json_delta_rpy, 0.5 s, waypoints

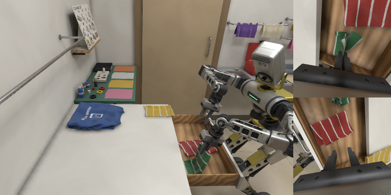R 440 26 859, 32 -4 -95, 94 -12 32, 35. L 531 243 799, 32 -4 -95, -94 13 -32, 4. Base. Camera 960 928 1526, -15 -87 -48, -99 16 2

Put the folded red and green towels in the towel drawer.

{"left": {"position": {"x": -51.1, "y": 7.3, "z": -53.3}, "rotation": {"roll": 0.9, "pitch": 6.6, "yaw": 0.5}, "grip": 0.00}, "base": {"forward": -0.1, "left": 0.0, "turn_left": 0.0}}
